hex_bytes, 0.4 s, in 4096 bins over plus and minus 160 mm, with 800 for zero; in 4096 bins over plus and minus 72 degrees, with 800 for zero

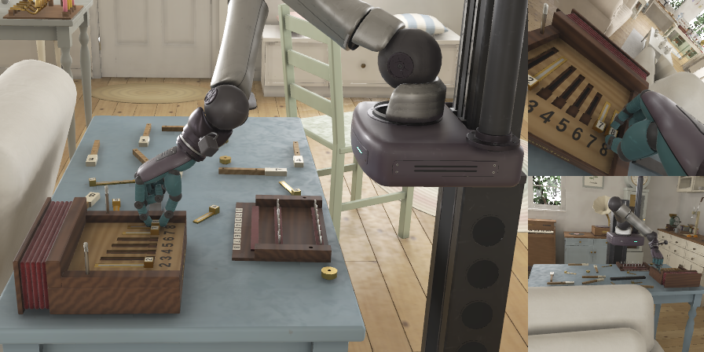R -176 582 1274, -4 100 -2, -100 -5 -5, 1, tips 16 36 124, 16 60 125, 7 45 63, -10 43 56, -22 42 51. Base. Camera 1431, 1 36 93, 100 -2 0

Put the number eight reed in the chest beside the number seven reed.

7FF8037D7800800800F127ED7528247E88BC82C800800800800800800800800800800800800
